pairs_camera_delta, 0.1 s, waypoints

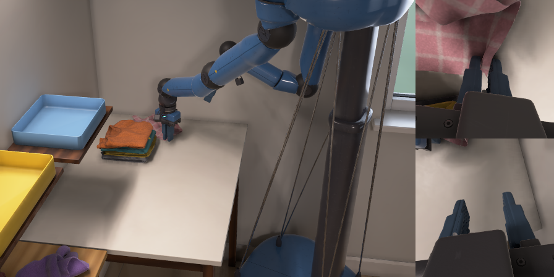R 9 -172 2331, -32 70 64, 31 -56 77, 44. L -161 -7 2390, -2 85 52, 83 30 -46, 12. Base. Camera 1232, 0 -86 -51

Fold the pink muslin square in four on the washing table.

R: position x=-1 y=-1 z=+0 rotation rx=+0.1 ry=-0.2 rz=-0.2 | L: position x=+2 y=+4 z=+0 rotation rx=-0.1 ry=+0.0 rz=+0.2 grip=+3
